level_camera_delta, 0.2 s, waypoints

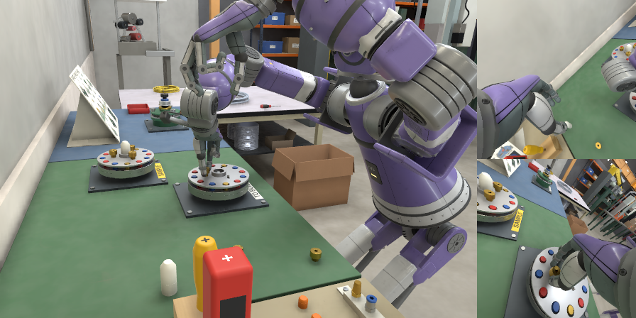R -82 350 886, 1 100 0, 13 0 99, 20, tips 13 28 124, 24 61 125, 8 64 125, -10 43 55. L -35 93 613, 0 100 0, 99 0 10, 44, tips 15 -17 124, 24 -76 126, 6 -76 125, -10 -40 66. Base. Camera 436, 1 34 94, 100 -2 0

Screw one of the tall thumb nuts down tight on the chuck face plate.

R500485500500496500521t499488500i501516500m499510500r500497506 L500500500500500500501t500500500m500500500r500500500 B500500500
